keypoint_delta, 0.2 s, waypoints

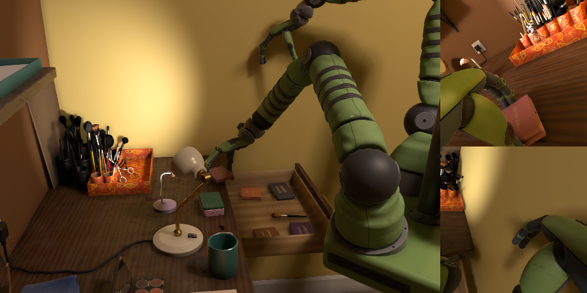R 212 270 1459, 0 100 0, -78 0 62, 118, tips 15 -28 141, 23 110 144, 6 110 144. L 5 644 1310, -23 96 -15, 82 28 50, 84, tips 15 11 143, 23 -87 144, 6 -88 144. Camera 765, 0 38 93, 100 -1 0

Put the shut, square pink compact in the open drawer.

R500500499500500501501500501 L532476492488495496513505511t501493502i500506500m500503499
